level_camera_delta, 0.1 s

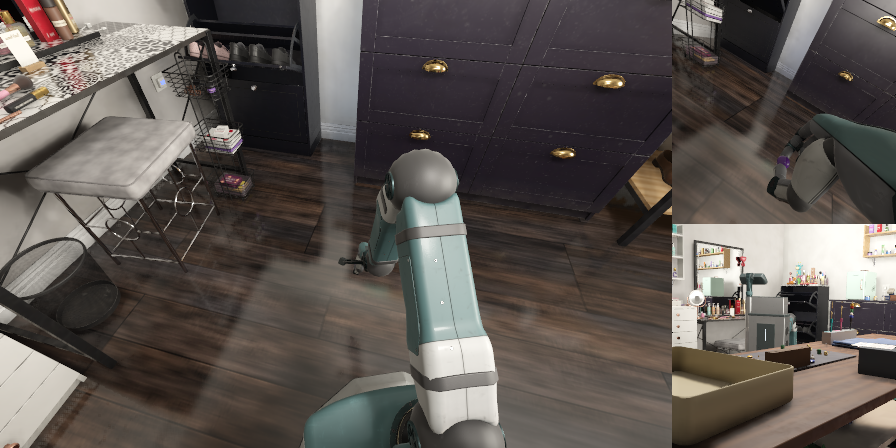R 69 807 574, -26 96 6, 22 0 98, 4, tips 18 32 107, 18 57 109, 7 45 63. Base. Head -8 47. Camera 1124, 0 73 69, 100 0 0

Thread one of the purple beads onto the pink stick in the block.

R503444496498491492496t500503498i501493496m500500500 B500500500
